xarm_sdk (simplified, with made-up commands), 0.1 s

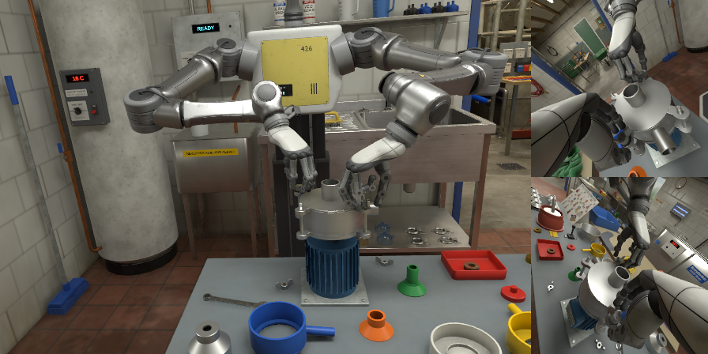R 542 11 263, 0 0 -100, 82 58 1, 33, tips 14 25 134, 26 75 135, 7 75 135, -11 45 67. L 654 157 262, 0 0 -100, -9 100 0, 34, tips 14 -26 134, 25 -75 136, 7 -76 135, -11 -45 67. Base. Camera 1456 41 602, -94 -12 -32, -10 99 -7
right.set_servo_cartesian([542.0, 11.4, 263.1, 179.7, 0.0, 125.1])
right.set_gripper_position(274)
right.move_thumb(14.3, 24.9, 134.2)
right.move_index(25.5, 74.7, 135.2)
right.move_middle(6.9, 74.6, 135.0)
right.move_ring(-10.7, 44.8, 66.8)
left.set_servo_cartesian([654.0, 157.1, 261.5, -179.8, 0.1, -174.7])
left.set_gripper_position(275)
left.move_thumb(14.5, -25.8, 134.3)
left.move_index(25.1, -75.2, 135.5)
left.move_middle(6.9, -76.1, 135.1)
left.move_ring(-10.6, -45.1, 67.3)
base.move(0.0, 0.0, 0.0)

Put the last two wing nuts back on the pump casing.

right.set_servo_cartesian([542.2, 11.2, 263.2, 179.7, 0.0, 125.1])
right.set_gripper_position(270)
right.move_thumb(14.4, 26.1, 134.3)
right.move_index(25.5, 75.0, 135.2)
right.move_middle(6.9, 74.9, 135.0)
right.move_ring(-10.7, 44.1, 70.3)
left.set_servo_cartesian([654.2, 156.9, 261.6, -179.8, 0.1, -174.7])
left.set_gripper_position(268)
left.move_thumb(14.9, -26.1, 134.0)
left.move_index(25.1, -75.7, 135.7)
left.move_middle(6.8, -75.1, 134.6)
left.move_ring(-10.6, -43.4, 70.7)
base.move(0.0, -0.1, 0.0)
